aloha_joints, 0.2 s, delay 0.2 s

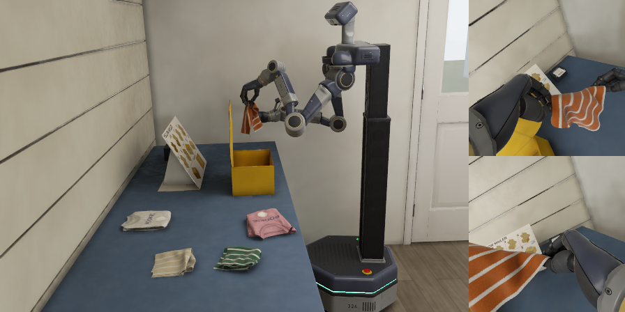R joints 70 -3 -70 98 63 -27 1, 551 -71 197, 49 81 -31, 86 -42 28, 0, tips 14 42 125, 21 53 126, 3 49 126, -13 47 121, -27 49 110. L joints 26 54 -43 113 34 -96 33, 515 87 336, 18 -20 -96, -96 20 -22, 1, tips 15 -42 122, 21 -57 124, 4 -57 124, -12 -54 121, -28 -56 109. Torso joints 637. Base. Camera 270 2323 728, 14 -95 -29, -99 -13 -4
[0.458, 0.950, -0.751, 1.970, 0.596, -1.668, 0.581, 0.01, 0.015, -0.042, 0.122, 0.021, -0.057, 0.124, 0.004, -0.057, 0.124, -0.012, -0.054, 0.121, -0.028, -0.056, 0.109, 1.225, -0.051, -1.224, 1.713, 1.098, -0.463, 0.011, 0.00, 0.014, 0.042, 0.125, 0.021, 0.053, 0.126, 0.003, 0.049, 0.126, -0.013, 0.047, 0.121, -0.027, 0.049, 0.110, 0.637, 0.000, 0.000, 0.000]

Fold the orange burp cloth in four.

[0.540, 0.827, -0.735, 1.972, 0.650, -1.587, 0.490, 0.00, 0.016, -0.046, 0.120, 0.021, -0.053, 0.123, 0.004, -0.056, 0.124, -0.012, -0.054, 0.121, -0.027, -0.056, 0.109, 1.132, 0.238, -1.214, 1.829, 0.795, -0.636, 0.441, 0.00, 0.017, 0.057, 0.120, 0.020, 0.042, 0.122, 0.004, 0.045, 0.124, -0.013, 0.047, 0.121, -0.027, 0.049, 0.110, 0.637, 0.000, 0.000, 0.000]
